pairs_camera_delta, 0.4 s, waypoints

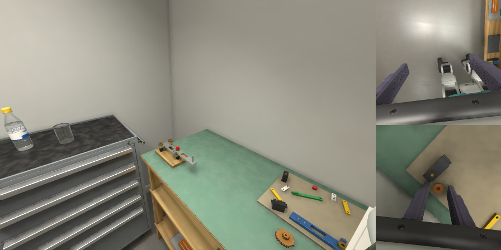R 732 349 501, 0 91 42, -97 -10 21, 38. L -343 192 160, 0 91 42, 77 -27 58, 128. Base. Head -40 25. Camera 560, 0 -91 -42

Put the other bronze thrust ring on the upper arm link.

R: position x=+0 y=+7 z=+3 rotation rx=+0.0 ry=+0.0 rz=-0.1 | L: position x=+0 y=+0 z=+0 | base forward=+0 left=+0 turn_left=+0.0
